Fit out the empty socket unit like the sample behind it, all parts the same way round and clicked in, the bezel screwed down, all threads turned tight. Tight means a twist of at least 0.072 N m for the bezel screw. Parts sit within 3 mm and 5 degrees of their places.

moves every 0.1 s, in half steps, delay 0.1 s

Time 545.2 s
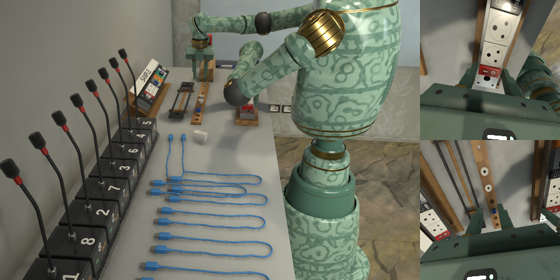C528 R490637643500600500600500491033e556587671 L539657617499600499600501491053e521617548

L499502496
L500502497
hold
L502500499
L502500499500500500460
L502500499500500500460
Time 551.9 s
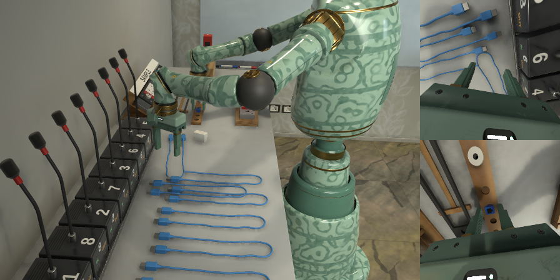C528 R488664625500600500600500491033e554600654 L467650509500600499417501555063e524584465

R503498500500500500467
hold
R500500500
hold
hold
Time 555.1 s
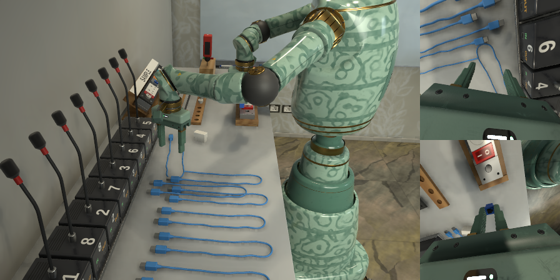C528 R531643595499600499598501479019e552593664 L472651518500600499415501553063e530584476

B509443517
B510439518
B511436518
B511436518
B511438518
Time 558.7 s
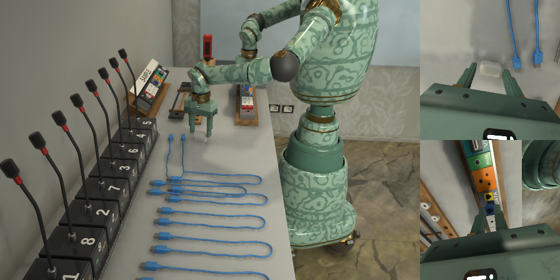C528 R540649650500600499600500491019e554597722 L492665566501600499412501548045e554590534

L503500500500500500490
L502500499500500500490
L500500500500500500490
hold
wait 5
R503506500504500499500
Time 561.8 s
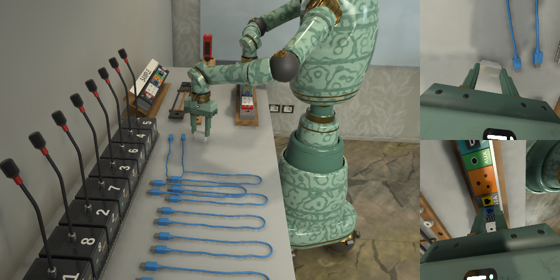C528 R541656650500600503600501492019e556601719 L492665566501600499412501548044e554590534

L506454513
R502500499500500500500 L518438540500496500500
R502496499 L531432568500492500500
R501480502 L540438592500490500500
R501460510 L547452606502488499500
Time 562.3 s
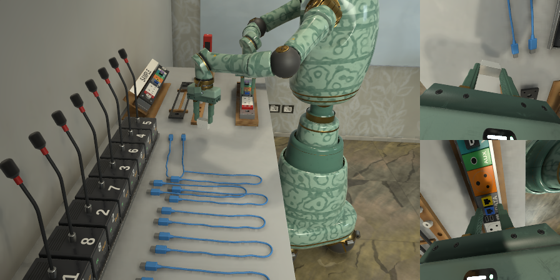C528 R541656650500600503600500492033e556601719 L495653574500600499411500545044e554586533

R502452543 L549462615502488499500
R505454577 L552470618500488500500
R506464604497500500500 L552476621500488500500
R508474619497500500494e534486615 L552482621502488499500
R509482626e548494616 L553486620502488499500
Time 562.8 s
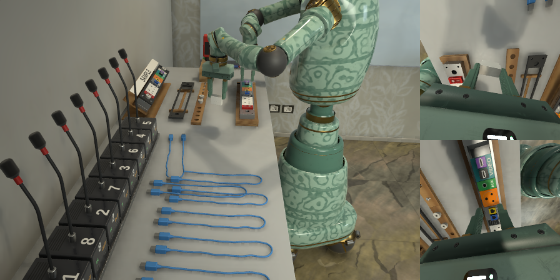C528 R542645665499600502600501492033e555593735 L508643605499600499406499535044e544589542

R509488626e560494612 L552488618500488500500
R509494626499500498500 L550492619502488499500
R509498626 L552496621502488499500
R507502624 L553500620500488500500
R508504619500500500500 L552500618500488500500
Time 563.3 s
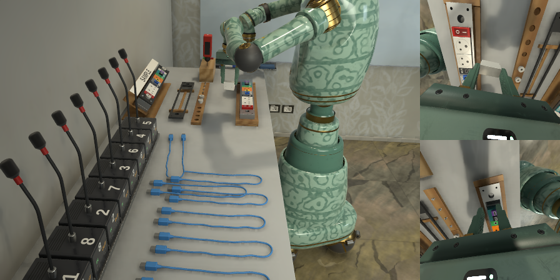C528 R543642699499600500600501492027e573591765 L522640638500600499403500524044e529592566

R508508603 L552504618502488499500e478510620
R505510584 L552508618503488500500e491516620
R503510560 L551516617503488500500e504516620
R502510537 L548520614503488500500e514514616
R503506519500500500500 L542524600503490500500e523518599
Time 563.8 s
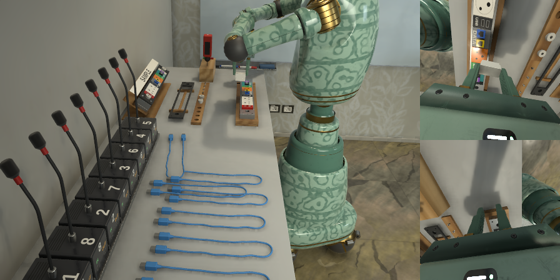C528 R545644724499600500600501492027e592589779 L536642670499600498401499514044e523594599

L536526580503494500500e527520579
L525524555e524520553
L514518535e519516531
L507510518e510510515
Le504504505
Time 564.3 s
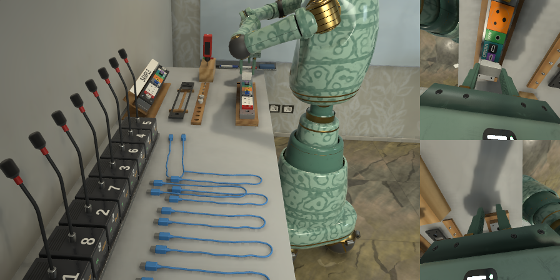C528 R545645727499600499600501492027e594589780 L545648690499600499400499509044e529598619

hold
hold
hold
hold
L499500498
hold
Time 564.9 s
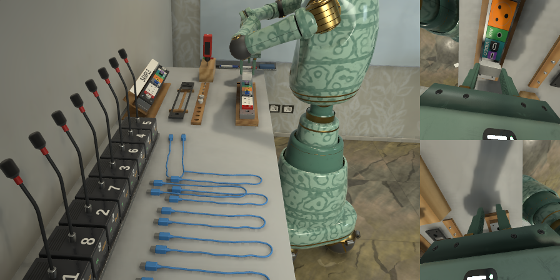C528 R545645726499600500600501492027e594589780 L545649690499600500400499509044e530599619

hold
hold
L503508500
L504518499503500500500
L503524500
L503522500
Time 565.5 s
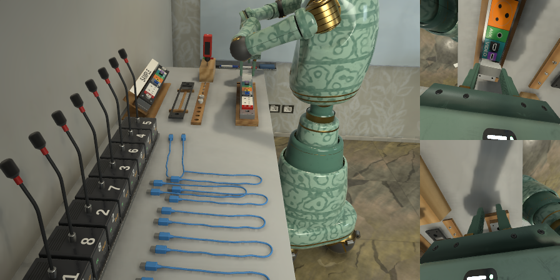C528 R545645727499600500600501492027e594589780 L545651690499600500400499509044e530600619

L502516499
L502512499
L500510497
L500512497
L500518497
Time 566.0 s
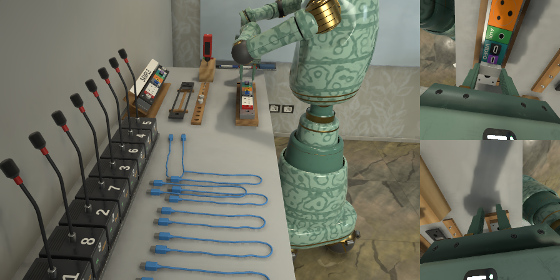C528 R545645726499600500600501492027e594589780 L545655690499600501400499509044e532603618

L500524497
L500530497
L500532497
L500528497
hold
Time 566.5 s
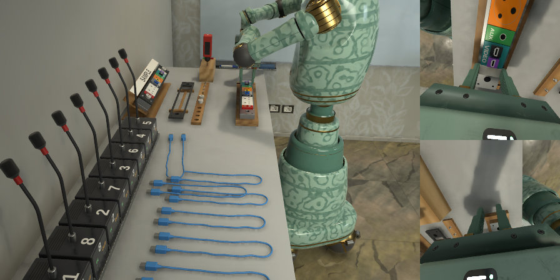C528 R545645726499600500600501492027e594589780 L545659690499600501400499509044e533606618

L502516496
L502506496
L502504496
hold
hold
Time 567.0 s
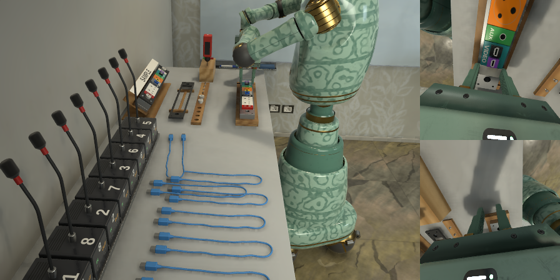C528 R545645727499600499600501492027e594589780 L545659690499600501400499509044e533606618

hold
R499498498 L500504497498500501514
R497496497
R493492495
R489488493 L502498499500500500500
R483484489 L500480497
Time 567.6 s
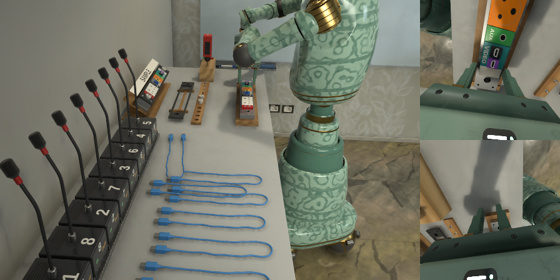C528 R544644726499600500600501492027e593589780 L545660690499600501400499509058e533606618

R475480482 L491456492500500500518e486480496
R456474472 L461446472
R434470461 L432448450
R412476448e420500442 L409460432
R399490439 L400474424
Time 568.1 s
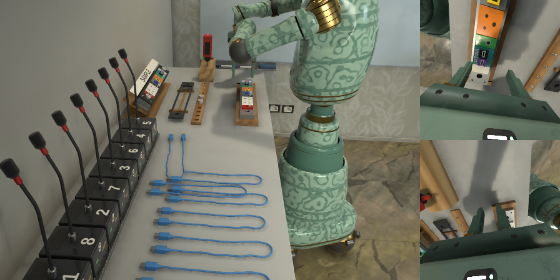C528 R534638720499600499600501492027e582587774 L537649684499600501400499509076e528600611

R398508437 L395486421
R399526439 L395494421497500500500e493494433
R406544443 L395500421e500500440
R415558448 L395506421
R433564460500502503500 L395512421
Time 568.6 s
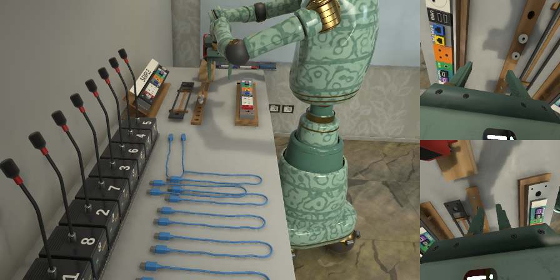C528 R507642704501600499600499492027e562590751 L509646663500600500400500509076e524596592

R453564472 L398518421
R472550485 L399526423
R485534492 L403532428
R495518497 L415536438
R500506500501500502500 L432538450
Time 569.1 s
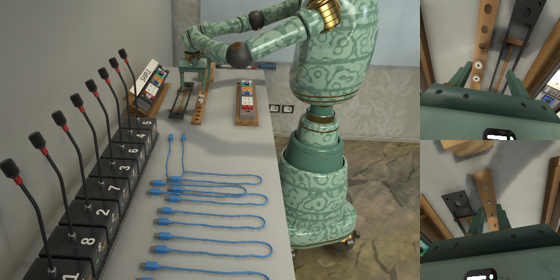C528 R495656696500600499600500491027e557596734 L481652642501600500400501509076e525597585

L453534466
L473528481
L489516493
L497504500
L501498502498500501500
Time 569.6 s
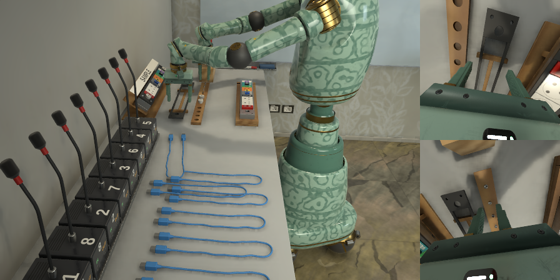C528 R495657696500600500600500491027e557597734 L469660633500600500400500509076e525598588

L501498502
R500502500 L501500504
R500514500 L503500519
R500526500 L504500539
R501532502 L504502561
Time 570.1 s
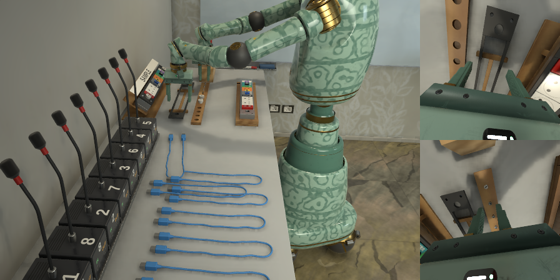C528 R494658696500600500600500491027e557597733 L469660635500600499400500509076e525598589

R501530502 L507502577
R502522499 L510504580
R502514499 L509508573
R500508500 L507510555
L503512534
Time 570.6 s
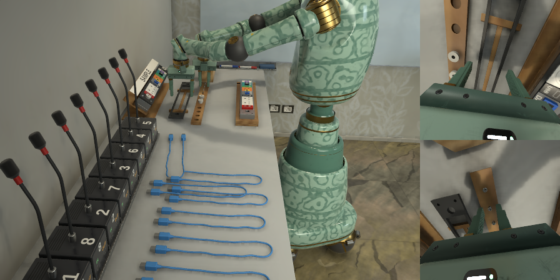C528 R494665696500600500600500491027e558600731 L471661654500600499400500509076e525596607

R500500500 L501520517
R502500499500500500473 L501524504
L502520499
L502514499
L500508500
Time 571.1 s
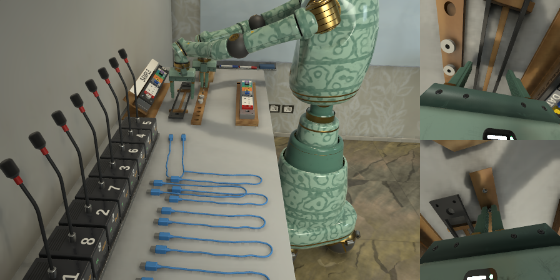C528 R494666696500600500600500491008e558600731 L471667658500600499400500509076e527596615

L500502500
hold
L502498499500500500460
L502500499500500500460
R501498502 L500500500500500500460
